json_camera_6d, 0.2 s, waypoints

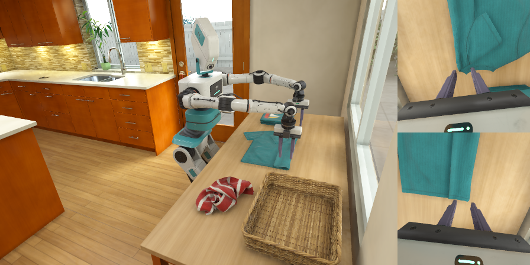R 461 122 1295, 8 91 41, 89 12 -44, 44. L 657 -59 1648, 9 90 42, -89 -12 44, 44. Base. Camera 1558, -8 -90 -42
{"right": {"position": [0.461, 0.122, 1.295], "rotation": [0.445, -0.404, 0.799, 0.892, 0.121, -0.436], "gripper": 0.044}, "left": {"position": [0.657, -0.059, 1.648], "rotation": [-0.445, 0.410, -0.797, -0.892, -0.117, 0.437], "gripper": 0.044}, "base": [0.000, 0.000, 0.000]}

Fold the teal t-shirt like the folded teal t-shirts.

{"right": {"position": [0.433, 0.103, 1.301], "rotation": [0.446, -0.405, 0.798, 0.892, 0.124, -0.435], "gripper": 0.044}, "left": {"position": [0.628, -0.077, 1.654], "rotation": [-0.444, 0.408, -0.798, -0.892, -0.120, 0.436], "gripper": 0.044}, "base": [0.000, 0.000, 0.000]}
